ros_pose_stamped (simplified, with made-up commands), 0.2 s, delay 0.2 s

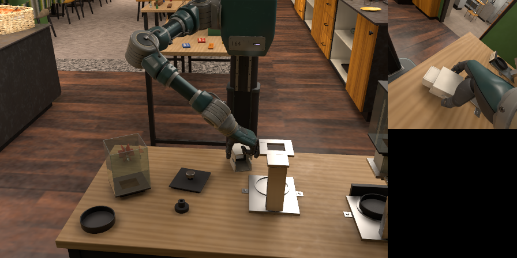R 375 35 56, -17 -6 -98, -34 94 0, 81, tips 15 -1 124, 23 95 126, 6 95 125, -10 40 66, -22 39 60. Base. Camera 1563 112 749, -88 -18 -45, -19 98 -2
pose: {position: {x: 0.3749, y: 0.0352, z: 0.0557}, orientation: {x: 0.172, y: -0.981, z: 0.015, w: 0.089}}
gripper: {position: 0.0812}
thumb: {thumb_x: 0.0152, thumb_y: -0.0011, thumb_z: 0.1243}
index: {index_x: 0.0235, index_y: 0.0955, index_z: 0.1256}
middle: {middle_x: 0.0058, middle_y: 0.0948, middle_z: 0.1253}
ring: {ring_x: -0.0097, ring_y: 0.0404, ring_z: 0.0662}
little: {little_x: -0.0215, little_y: 0.0391, little_z: 0.0599}
base: {forward: 0.0000, left: 0.0000, turn_left: 0.000}

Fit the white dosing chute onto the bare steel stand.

pose: {position: {x: 0.3746, y: 0.0352, z: 0.0546}, orientation: {x: 0.171, y: -0.981, z: 0.015, w: 0.089}}
gripper: {position: 0.0677}
thumb: {thumb_x: 0.0152, thumb_y: 0.0079, thumb_z: 0.1243}
index: {index_x: 0.0235, index_y: 0.0880, index_z: 0.1256}
middle: {middle_x: 0.0058, middle_y: 0.0863, middle_z: 0.1253}
ring: {ring_x: -0.0105, ring_y: 0.0405, ring_z: 0.0663}
little: {little_x: -0.0205, little_y: 0.0391, little_z: 0.0599}
base: {forward: 0.0000, left: -0.0001, turn_left: 0.000}
